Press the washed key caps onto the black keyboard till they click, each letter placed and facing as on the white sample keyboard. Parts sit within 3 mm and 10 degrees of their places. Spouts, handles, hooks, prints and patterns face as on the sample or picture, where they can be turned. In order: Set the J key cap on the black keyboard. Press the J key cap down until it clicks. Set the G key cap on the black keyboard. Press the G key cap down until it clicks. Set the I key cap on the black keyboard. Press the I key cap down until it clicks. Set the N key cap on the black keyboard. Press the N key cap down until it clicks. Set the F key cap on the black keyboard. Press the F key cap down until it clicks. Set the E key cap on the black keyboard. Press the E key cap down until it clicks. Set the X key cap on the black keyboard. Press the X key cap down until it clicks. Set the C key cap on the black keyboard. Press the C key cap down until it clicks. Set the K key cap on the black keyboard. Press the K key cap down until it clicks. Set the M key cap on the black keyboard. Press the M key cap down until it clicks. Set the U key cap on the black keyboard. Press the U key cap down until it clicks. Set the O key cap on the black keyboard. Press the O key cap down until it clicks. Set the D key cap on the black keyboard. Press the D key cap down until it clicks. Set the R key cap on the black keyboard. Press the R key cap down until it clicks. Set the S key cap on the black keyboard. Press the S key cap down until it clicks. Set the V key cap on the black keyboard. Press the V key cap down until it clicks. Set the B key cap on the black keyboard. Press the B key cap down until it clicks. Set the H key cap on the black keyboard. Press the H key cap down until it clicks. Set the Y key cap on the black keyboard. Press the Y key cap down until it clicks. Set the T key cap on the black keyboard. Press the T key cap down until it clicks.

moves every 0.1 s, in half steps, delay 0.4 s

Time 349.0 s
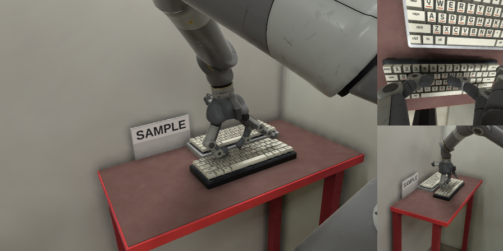C523 R524602438513599506589485542029t500473658i530624657m500525660r470622659e492483351

R504518499502500498500
R500528498503500496500
R503536496
R503536496501500496500t500498503
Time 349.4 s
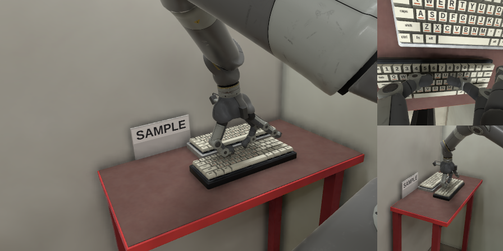C523 R528602439513599506589486543029t500473658i530624657m500525660r470622659e494483354

Rt500497504
Rt500496506
hold
R504528499t500495507
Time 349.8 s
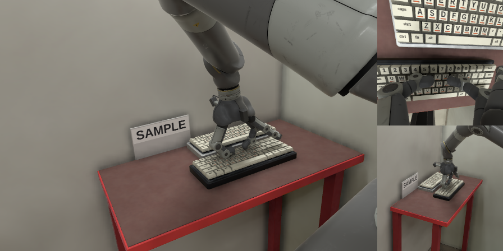C523 R528604439513599507589485542026t500475655i530624657m500525660r470622659e494484355

R504510501499500492500t500494508
R504488501499500494500t500493508
R502474500t500493507
R499462496
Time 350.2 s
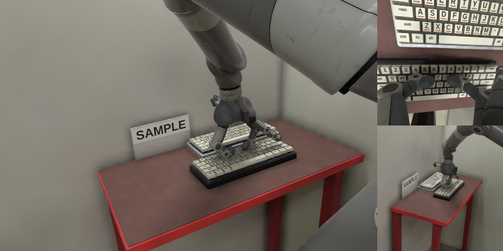C523 R528604439511599507590487543026t500476654i530624657m500525660r470622659e495483356

R501438486t500501498
R507420475t500503496e504454454
R509418463t500504496e507450448
R510430457e511450449
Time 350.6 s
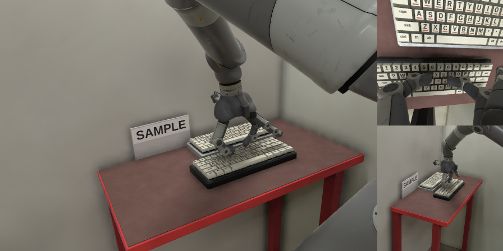C523 R529600439513599506589486543032t500470662i530624657m500525660r470622659e495482355

R509450461e510460457
R508468469
R503482482
hold
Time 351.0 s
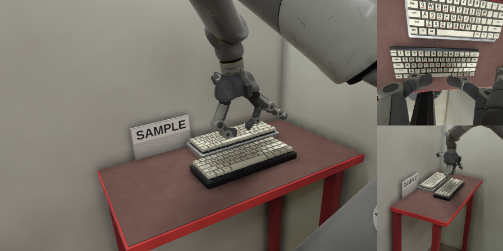C523 R530584433513599507589485543030t500472659i530624657m500525660r470622659e496473345

R500500500
R500500500
hold
hold
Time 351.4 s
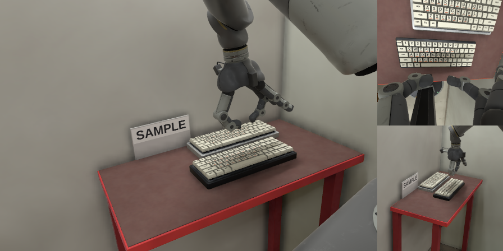C523 R532577427513599507589485542029t500473658i530624657m500525660r470622659e498466337

hold
hold
hold
hold
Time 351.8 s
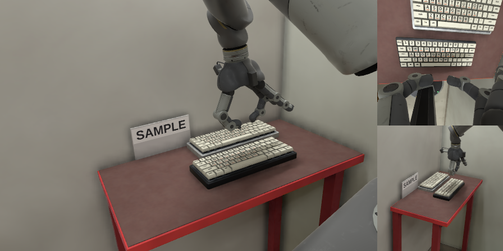C523 R532577427514599506589485543029t500473658i530624657m500525660r470622659e498466337

hold
hold
hold
hold
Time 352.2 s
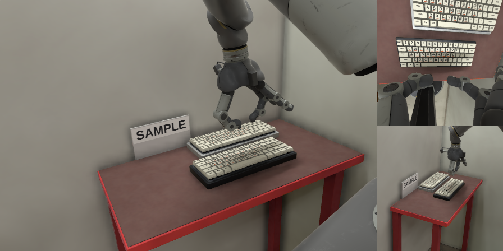C523 R532577427514599506589485543029t500473658i530624657m500525660r470622659e498466337

done
